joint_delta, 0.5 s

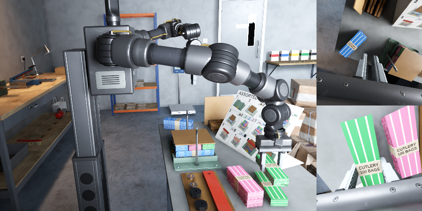R joints 85 26 -122 54 -59 16 37, 631 -361 99, 0 0 -100, -100 6 0, 49. L joints 106 41 -102 122 -83 10 2, 452 265 307, 0 0 -100, 19 -98 0, 13. Torso joints 910. Base. Camera 204 -1191 583, 3 96 -27, 100 -4 -3

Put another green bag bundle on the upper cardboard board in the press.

R510521510545498476515496 L506506505528499500522500 B433500500
